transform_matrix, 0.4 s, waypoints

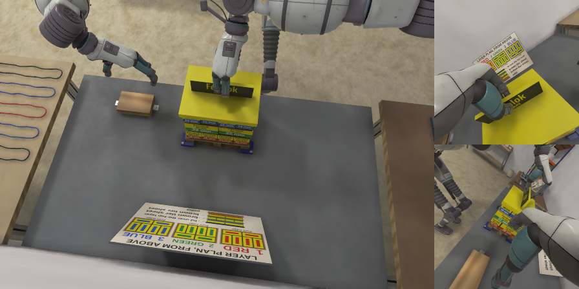R 524 -454 246, 0 0 -100, 7 100 0, 119, tips 21 -21 148, 30 136 150, 6 137 151. L 569 -147 293, 3 -2 -100, -99 11 -3, 16, tips 21 -38 153, 28 -74 155, 5 -74 155. Camera 1075 -135 1037, -38 -2 -93, -6 100 1
right matrix: -0.998 0.069 0.003 0.524 0.069 0.998 0.004 -0.454 -0.002 0.004 -1.000 0.246; gripper: 0.119; thumb: 0.021 -0.021 0.148; index: 0.030 0.136 0.150; middle: 0.006 0.137 0.151
left matrix: -0.108 -0.994 0.030 0.569 -0.994 0.108 -0.017 -0.147 0.014 -0.032 -0.999 0.293; gripper: 0.016; thumb: 0.021 -0.038 0.153; index: 0.028 -0.074 0.155; middle: 0.005 -0.074 0.155

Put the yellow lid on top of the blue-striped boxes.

right matrix: -0.998 0.069 0.003 0.524 0.069 0.998 0.003 -0.454 -0.003 0.003 -1.000 0.247; index: 0.030 0.136 0.149; middle: 0.006 0.136 0.151
left matrix: -0.108 -0.994 0.025 0.572 -0.994 0.108 -0.010 -0.100 0.008 -0.026 -1.000 0.333; gripper: 0.042; thumb: 0.021 -0.025 0.153; index: 0.030 -0.088 0.154; middle: 0.006 -0.088 0.155
